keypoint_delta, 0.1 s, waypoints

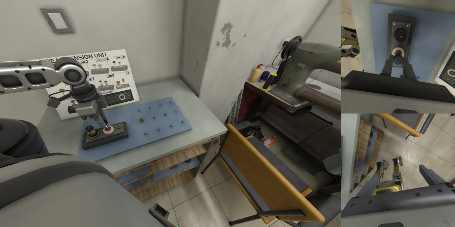R 287 164 33, 0 100 0, 87 0 -50, 110. L -272 346 302, 0 100 0, -26 0 97, 25. Base. Head 30 45. Camera 459, 0 71 71, 100 0 0

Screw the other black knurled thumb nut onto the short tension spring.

R500500500 L501511500503500488496500512 B500500500 E499500
